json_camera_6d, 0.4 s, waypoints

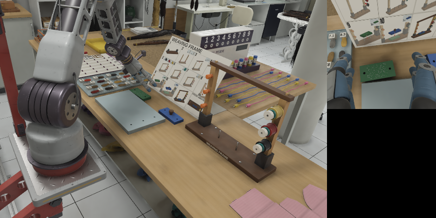R -97 -142 1321, 44 54 72, 53 49 -70, 126, tips 19 -74 147, 18 75 147, -18 74 147, -18 -74 147. Base. Camera 648, 8 -86 -51
{"arm": {"position": [-0.097, -0.142, 1.321], "rotation": [0.728, -0.682, 0.072, 0.527, 0.489, -0.695], "gripper": 0.126, "thumb": [0.019, -0.074, 0.147], "index": [0.018, 0.075, 0.147], "middle": [-0.018, 0.074, 0.147], "ring": [-0.018, -0.074, 0.147]}, "base": [0.000, 0.000, 0.000]}

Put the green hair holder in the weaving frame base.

{"arm": {"position": [-0.105, -0.138, 1.346], "rotation": [0.668, -0.724, 0.171, 0.636, 0.435, -0.637], "gripper": 0.126, "thumb": [0.019, -0.074, 0.147], "index": [0.018, 0.075, 0.147], "middle": [-0.018, 0.074, 0.147], "ring": [-0.018, -0.075, 0.147]}, "base": [0.000, 0.000, 0.000]}
